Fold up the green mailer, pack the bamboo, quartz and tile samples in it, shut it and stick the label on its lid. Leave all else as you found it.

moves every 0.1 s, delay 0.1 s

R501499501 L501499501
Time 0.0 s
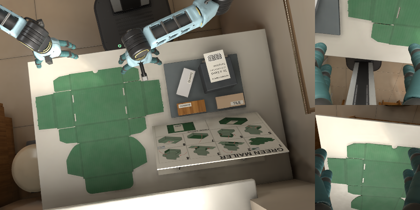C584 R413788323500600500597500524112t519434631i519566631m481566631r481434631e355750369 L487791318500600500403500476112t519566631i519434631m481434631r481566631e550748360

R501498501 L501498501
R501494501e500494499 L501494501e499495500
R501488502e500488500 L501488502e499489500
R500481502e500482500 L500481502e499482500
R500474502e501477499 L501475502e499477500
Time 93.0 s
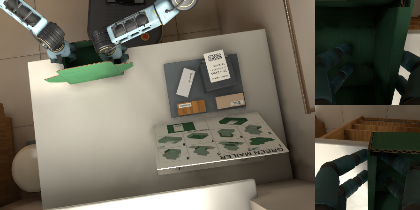C584 R409824332491599492598511518010t518497628i519523629m481522629r481497629e359756386 L460830333507600501598493516047t519532631i519469631m481469631r481531631e522754364

Rt500509495i500486496m500486495r500519489 L501495502t500508500i500479499m500483499r500508499
Rt500512493i500482493m500481493r500523485 L501484502i500478499m500482499r500507500
Ri500483494r500521487 L500470501t500503500i500483499r500504500
Rt500509495m500482493 L500459501i500503500m500502500
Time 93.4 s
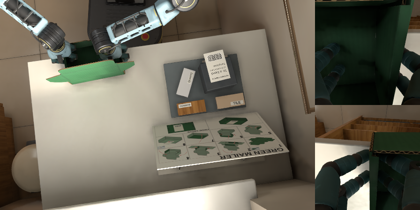C584 R410825331491599493598510518004t518499627i519520628m481520629r481500628e359756386 L460825333508600501598492516074t519539631i519449631m481453631r481539631e524753363

R501500502r500519488 L501453501i500511500m500507500e508483489
R501499500t500508496 L503451503
R502499493500502500500 L514456512i500507500m500505500
R504499484500504500500 L527465519
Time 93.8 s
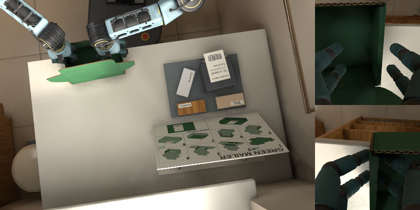C584 R410825330491599493598510517004t518499627i519519628m481520629r481500628e360756386 L462808335508600500598492516064t519539631i519459631m481460631r481539631e528748360

R506499478500505501500i500483493 L537477512501500501500
R508499475500506501500r500518488 L541486496501499502500
R508499475500506501500m500481492r500517489 L542493476500499503500
R507499475500506500500 L541498464500498504500
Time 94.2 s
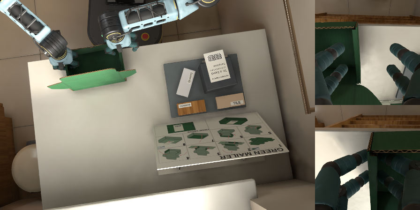C584 R412824323490599494599510512004t518499628i519519628m481520629r481500628e366756381 L474803334506600501598494516063t519539631i519460631m481461631r481539631e541745363

R506499475500506500500 L542500458499498504500
R505499477499506500500 L544500460499499504500
R503499485 L548500465500505503500
R502499493 L551501471501512502500
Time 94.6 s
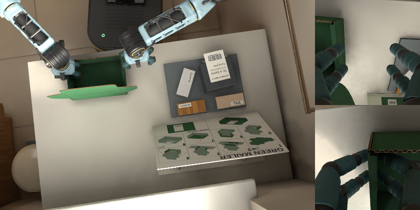C584 R414824314490599495599510505004t518499628i519519628m481520629r481500628e372756376 L489803320501600501599499517063t519539631i519460631m481461631r481539631e549741366

L555501478502517501500
Rt501508496m500480492r499516490 L557501483502519500500
L559501485502520499500
L559502486503521499500
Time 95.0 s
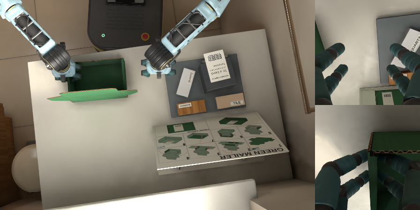C584 R414824314490599494599510505004t519499628i519519628m481520629r481500628e372756376 L511804312501600504600500492063t519539631i519460631m481461631r481539631e556737369

L560501486503521499500
L556501488503520500500
Rr499516491 L539500492501514500500
Ri500483492m500480491r499516491 L520500497
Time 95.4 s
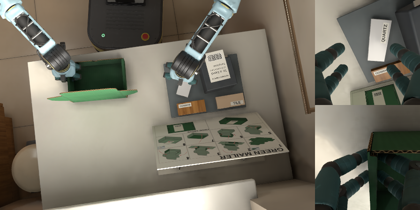C584 R414824314490599494599510505004t519499628i519519628m481520629r481500628e372756376 L527804308501600507596501472063t519539631i519460631m481461631r481539631e561734371

hold
Rt500508496r499516490 L500499501500501499500
Rr499516490
Rt500507496r499516490
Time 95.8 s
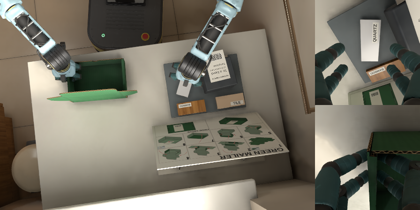C584 R414824314490599494599511505004t519498628i519519628m481520628r481500628e372756376 L529804308502600507595500470063t519539631i519460631m481461631r481539631e561734372

Rr499516490
hold
R499499502r499516491 L499499502
Rr499516491
Rt500507497i499483492r499516491
Rr499516491 L500499502
Rr499516491
